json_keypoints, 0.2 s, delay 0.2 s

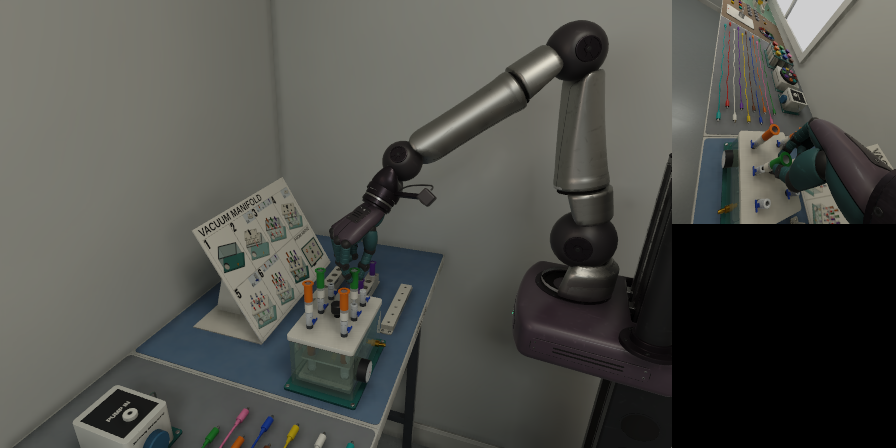R 435 252 225, 2 3 -100, 48 88 4, 2, tips 16 35 124, 16 58 125, 6 45 63, -10 43 56, -22 42 51. Base. Camera 112 912 643, 44 -81 -39, -88 -48 -1
{"arm": {"points": [432.5, 248.3, 345.3, 430.3, 242.0, 225.0, 440.6, 261.1, 225.8], "thumb": [15.9, 34.9, 124.0], "index": [15.8, 58.0, 125.2], "middle": [6.3, 45.2, 63.0], "ring": [-9.7, 43.4, 55.5], "little": [-22.2, 41.9, 51.1]}, "base": [0.0, 0.0, 0.000]}

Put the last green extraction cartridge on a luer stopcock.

{"arm": {"points": [433.3, 248.1, 337.5, 431.4, 242.6, 217.3, 441.0, 260.2, 218.0], "thumb": [19.4, 63.9, 111.0], "index": [21.1, 30.1, 110.8], "middle": [6.2, 45.1, 62.8], "ring": [-9.8, 42.7, 55.7], "little": [-21.9, 42.0, 51.2]}, "base": [-0.1, 0.0, 0.000]}
